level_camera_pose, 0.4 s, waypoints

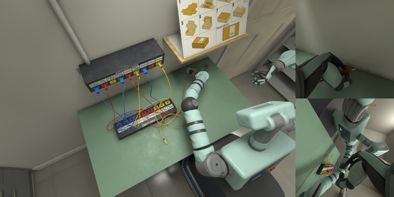R 582 732 508, -84 50 22, -25 0 -97, 13, tips 15 22 90, 14 58 91, 5 37 63. L 310 938 752, 31 66 68, 92 -2 -39, 3, tips 15 -26 90, 16 -46 92, 6 -39 55. Base. Camera 1806, -3 88 47, 100 3 0
R645683377416550522475500403013t500500500i500500500m500500500 L577735438531566568592498461003t500500500i500500500m500500500 B500500500

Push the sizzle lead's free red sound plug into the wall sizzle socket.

Rt500499500 L575717418523565572597485482000t502487493i504515488m500501498
